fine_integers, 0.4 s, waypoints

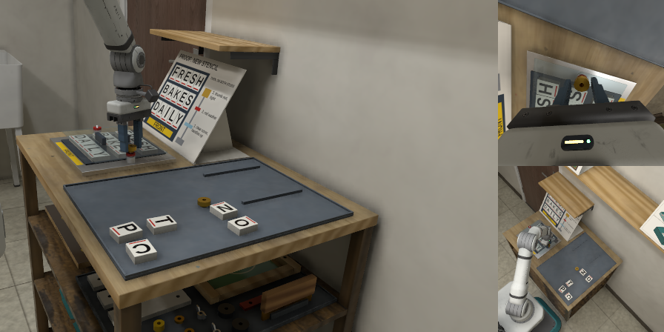R 538 283 60, 2 -4 -100, -94 -35 0, 38. Base. Camera 72 -747 434, 61 71 -35, 78 -62 9
53795,28317,6013,25570,-17802,574,3812,0,0,0

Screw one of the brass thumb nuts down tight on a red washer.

53780,28297,6016,31063,-4404,533,3812,1,1,0
